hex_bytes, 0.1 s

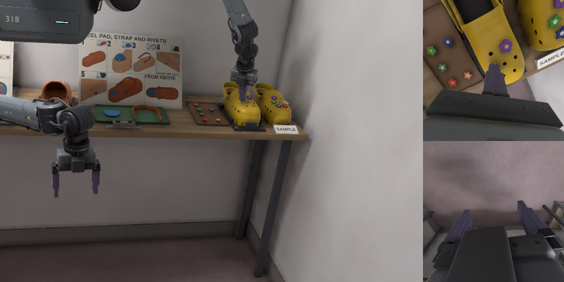R -288 673 1088, 0 100 0, -92 0 -38, 94. L 199 539 1713, 11 96 28, 93 0 -37, 0. Base. Camera 657, 5 40 91, 99 -14 0

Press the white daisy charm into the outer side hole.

8008008008008008000007F480180D808882775FFF800800800
